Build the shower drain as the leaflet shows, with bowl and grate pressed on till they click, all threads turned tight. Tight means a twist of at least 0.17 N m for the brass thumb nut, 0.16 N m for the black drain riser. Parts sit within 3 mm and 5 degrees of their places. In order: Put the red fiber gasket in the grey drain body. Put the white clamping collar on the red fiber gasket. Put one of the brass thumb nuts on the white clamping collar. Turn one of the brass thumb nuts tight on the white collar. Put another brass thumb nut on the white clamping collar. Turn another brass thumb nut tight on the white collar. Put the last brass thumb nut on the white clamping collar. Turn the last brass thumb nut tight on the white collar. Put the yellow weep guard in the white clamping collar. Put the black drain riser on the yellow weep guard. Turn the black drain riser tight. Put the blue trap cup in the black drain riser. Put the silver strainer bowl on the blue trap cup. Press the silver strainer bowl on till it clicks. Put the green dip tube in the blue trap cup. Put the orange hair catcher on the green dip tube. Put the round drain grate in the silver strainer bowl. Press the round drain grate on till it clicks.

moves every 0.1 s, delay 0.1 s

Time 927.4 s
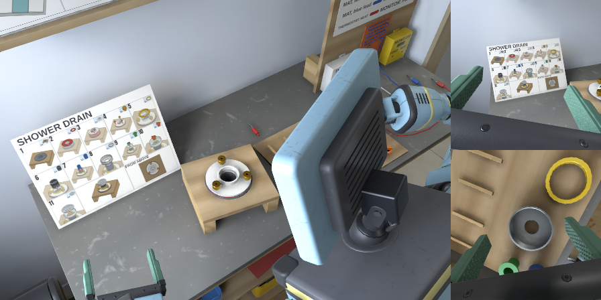C550 R594742462498596529592513464100e673698443 L445685341464506593590529533110e470752259

R539529513503498491500
R532532511503498493500
R521529507502498495500
R511522503502499496500
R504512501
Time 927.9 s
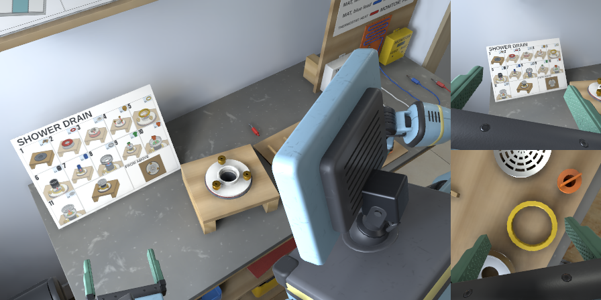C550 R610757468509594533594502467100e681705435 L445685341464506593590529533110e470752259

hold
hold
hold
R500507500
R500514500
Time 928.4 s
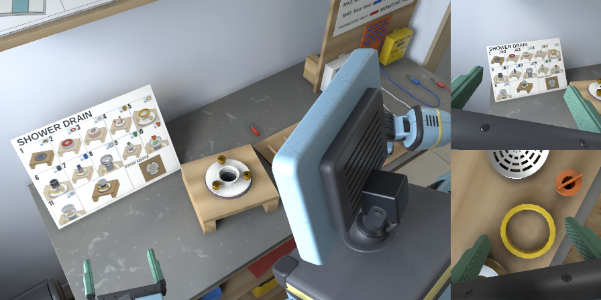C550 R611761468511593534595501467100e681705435 L445685341464506593590529533110e470752259

R500516499
R500513499
R500508500
R500503500
hold
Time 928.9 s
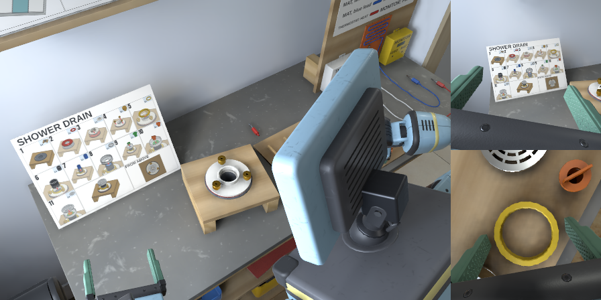C550 R612766468511593534594501467100e680705436 L445685341464506593590529533110e470752259

hold
R500500500500500500460
R500500500500500500460
R500500500500500500460
R500500500500500500460
R500500500500500500490
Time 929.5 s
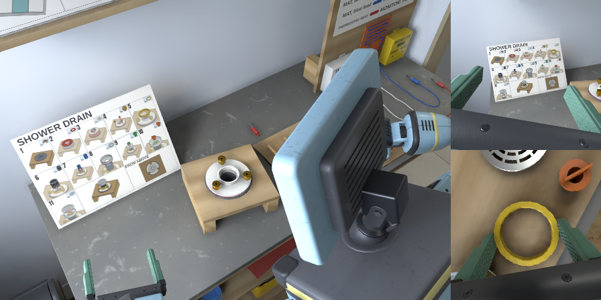C550 R612766468511593534594501467081e680705436 L445685341464506593590529533110e470752259

R500500500500500500490
R499494500499499500490
R498484500499497500500
R493474498498493500500
R485467495497488499500
R475466493496484499500
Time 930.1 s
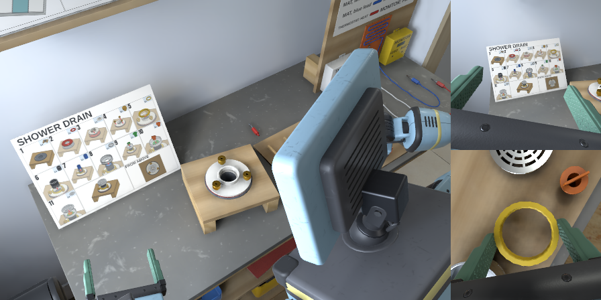C550 R609758467508594533597500475081e680704437 L445685341464506593590529533110e470752259

R467469492496482499500
R462473491496482499500e474480523
R460476489496482499500e470475522
R458479488497482500500e469475521
R457482488497482501500e468475518
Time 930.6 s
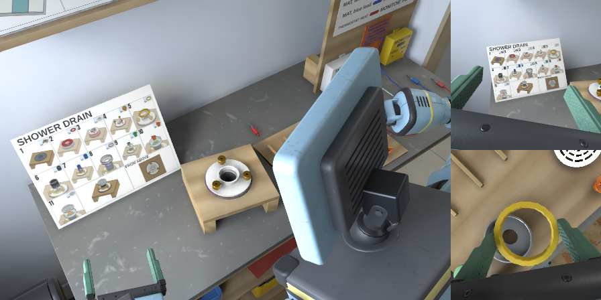C550 R592744462501596528600498506081e669695447 L445685341464506593590530533110e471752259

R456484488497482501500
R455486488498482501500
R455488487498482501500
R455489487498482501500
R455490487499482502500e463484508
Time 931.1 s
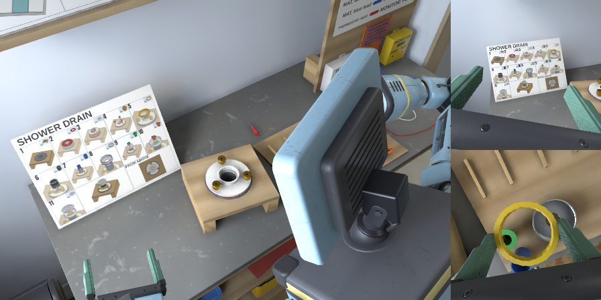C550 R566734455490597521591500542081e644681457 L445685341464506593590529533110e470752259

R454491487499482502500e462484506
R454491488500482502500e462486504
R454493487500482502500
R454494487500482503500
R453495487500482503500
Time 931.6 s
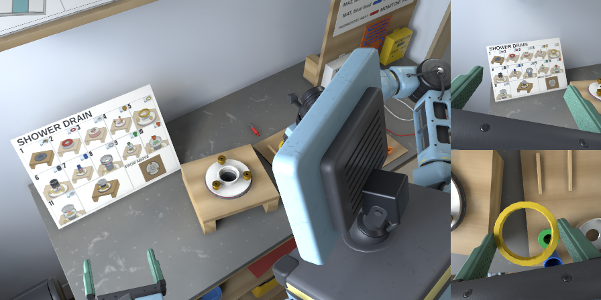C550 R540730448481597515571503571081e623675459 L445685341464506593590529533110e470752259

R453498487501482503500
R454499487502482503500e462498497
R454500487502482503500e462499495
R454502487502482504500e464504495
R455507487502482504500e465506494
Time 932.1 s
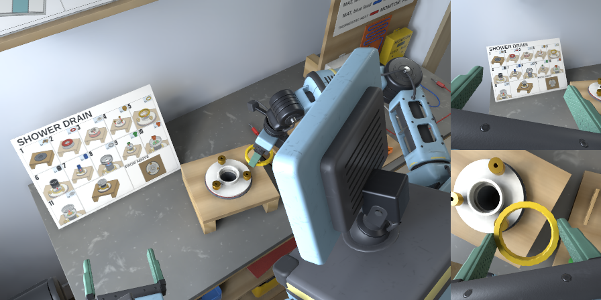C550 R515729440472596509542504591081e601675457 L445685341464506593590529533110e470752259

R458512488503483504500
R467515491503486504500
R480516495502489503500
R491513498501493502500
hold
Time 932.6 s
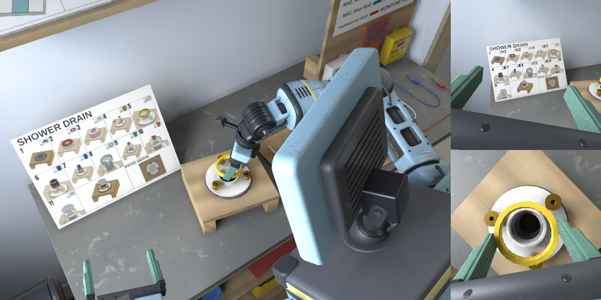C550 R497736435464593504516502599081e590680455 L444685341464506593590529533110e470752259

hold
hold
hold
R501504500
R501508500
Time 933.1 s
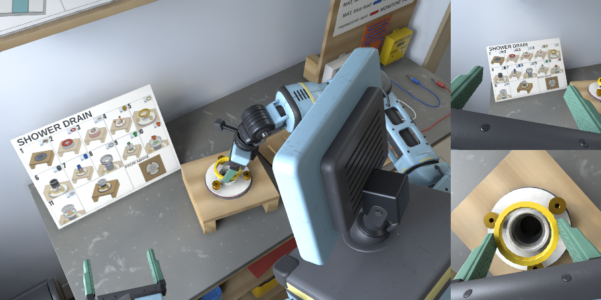C550 R497737435464593504516502599081e590681455 L445685341464506593590529533110e470752259

R500509500
R500508500
R500509500
R500509500
R500505500
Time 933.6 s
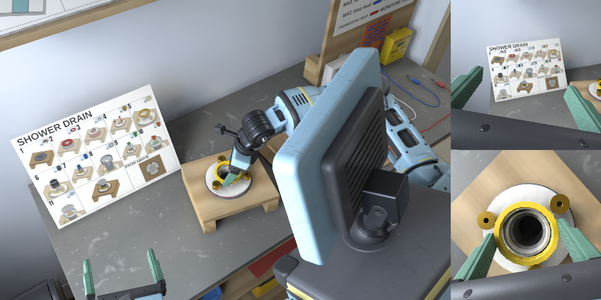C550 R497742435464593504516502599081e590683456 L445685341464506593590529533110e470752259

hold
R500500500
hold
R500501500
R500505500
R501509500
R501507500
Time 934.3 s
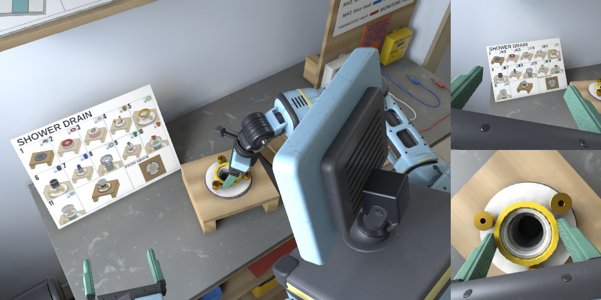C550 R497744435464593504516502599081e589684456 L445685341464506593590529533110e470752259

hold
R500501500
hold
R500501500500500500510
hold
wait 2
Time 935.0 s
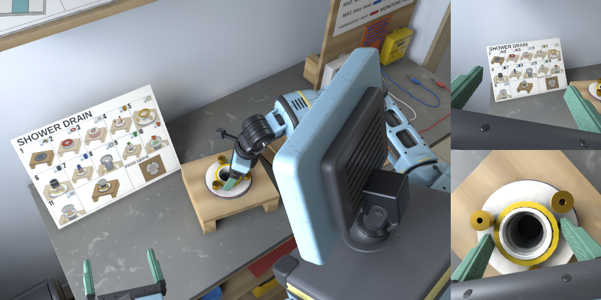C550 R497745435464593504516502599091e590685456 L445685341464506593590529533110e470752259

R500497500
R500488500
R502477502500500499484
R512471511502499498500
R524471522504498498500
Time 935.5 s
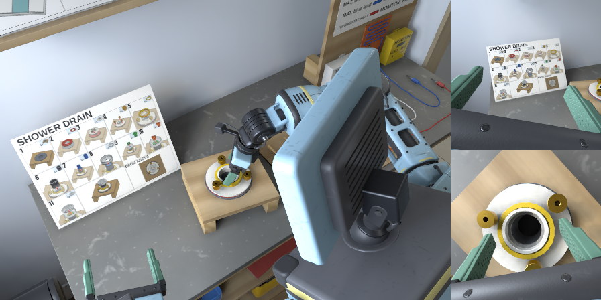C550 R498739436464593504515501599079e590683456 L444685341464506593590529533110e470752259

R535478530505498498500e535486506
R540485535506499497500
R542490537507499497500
R543493537507498497500
R543496537508498496500
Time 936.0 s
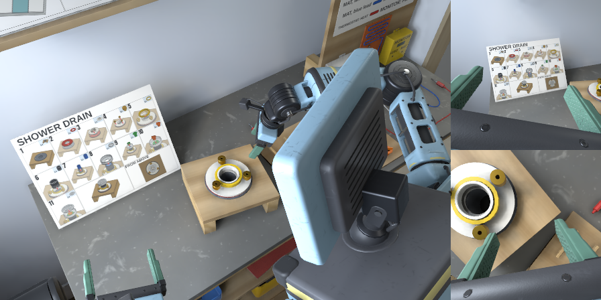C550 R521729456468594515511488599075e614678460 L445685341464506593590529533110e470752259

R543497538509499496500e538500500
R543499538509499496500
R543499538509499496500
R543501538509499495500
R543501537508499495500
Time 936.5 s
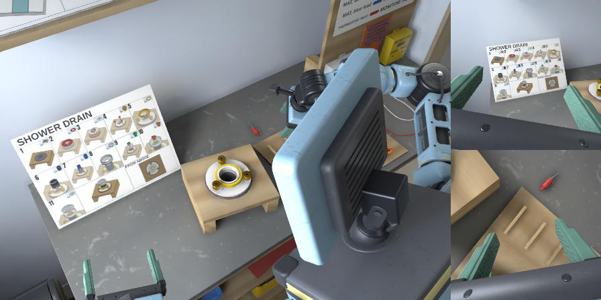C550 R542728475474592529508472596075e631680459 L445685341464506593590529533110e470752259

R543502536506498494500e531508494
R544503536503498494500e529508493
R544505536499498494500e526509493
R543507535497498494500e520508494
R543508534495498493500
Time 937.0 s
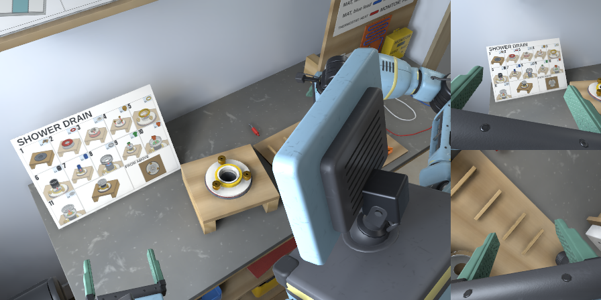C550 R568730497483593532500467594075e650686455 L445685341464506593590529533110e470752259

R543508533493498493500
R543510533492498494500
R543511533492497495500
R542514532491497495500
R541516531490497494500
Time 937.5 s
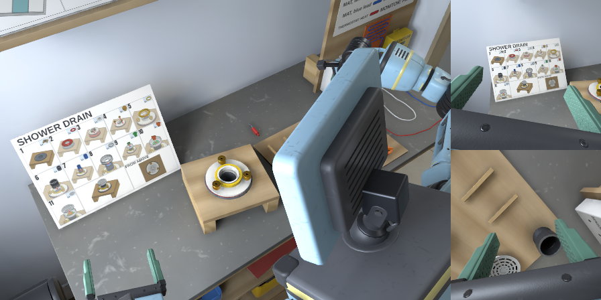C550 R590735513491598519493480598075e654689454 L445685341464506593590529533110e470752259

R539521529490497494500e485501507
R535524525490497495500e481501508
R524523517492498497500
R513520509495499498500
R505511504498499498500
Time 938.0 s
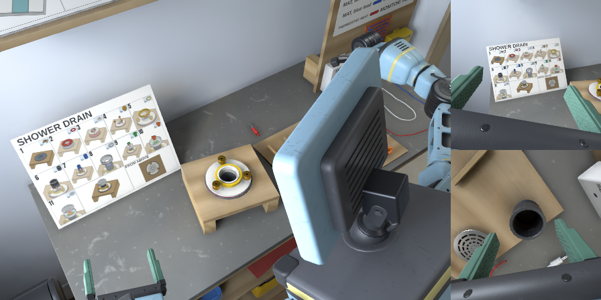C550 R607747526498600501487499599075e646691458 L445685341464506593590529533110e470752259

R501504501
R499500500500500500500
hold
hold
R499509500
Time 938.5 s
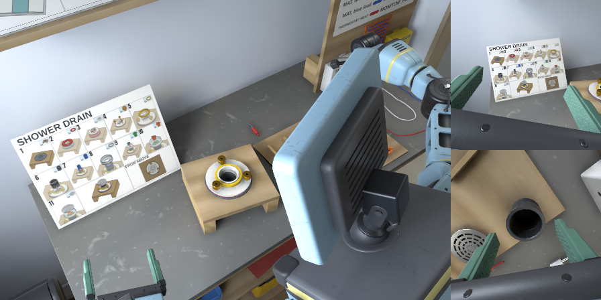C550 R608749526499600499487500599075e644692459 L445685341464506593590529533110e470752259

R498517500
R498519500
R499516500
R500510500
hold
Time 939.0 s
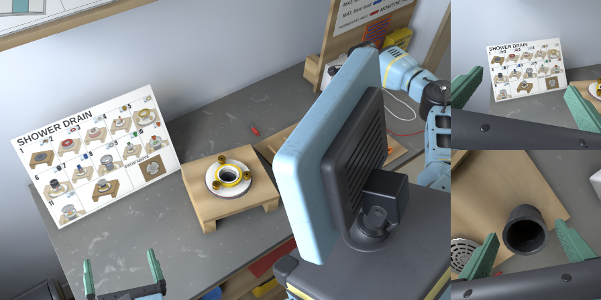C550 R607757526499600500487500599075e644695459 L445685341464506593590529533110e470752259

hold
R500500500500500500460
R500500500500500500460
R500500500500500500460
R500500500500500500460
R500499499500500500490
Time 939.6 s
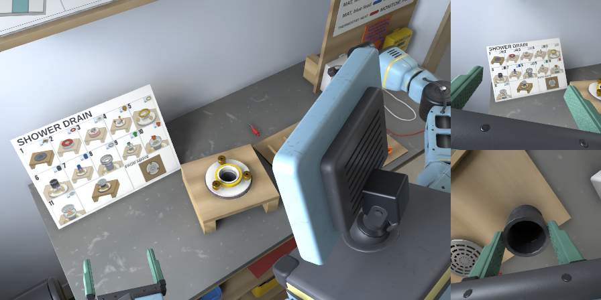C550 R607757526499600500487500599057e644695459 L445685341464506593590529533110e470752259

R499490499500498500490
R497479498500495500490
R490470492500489500500
R483467486500484500500
R476470480500482500500
